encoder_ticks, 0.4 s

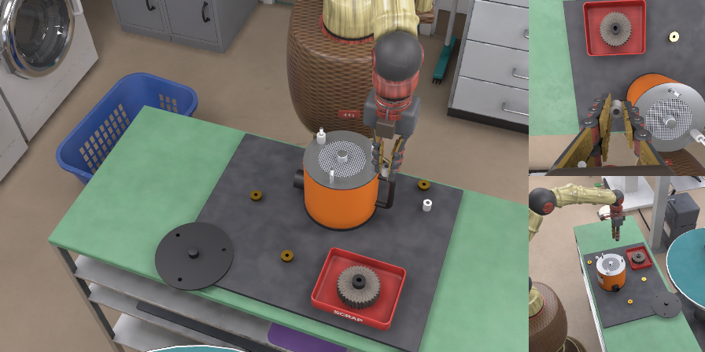R joints -6 14 23 81 1 61 23, 640 73 1128, 1 1 -100, -29 -96 -1, 16. Torso joints 266. Base. Camera 1472 -16 2124, -62 -12 -78, -10 99 -7
1976,2205,2313,2970,2057,2743,2308,16,266,0,0,2048

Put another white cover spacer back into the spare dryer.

2074,2157,2332,3027,2054,2721,2212,0,266,0,0,2048
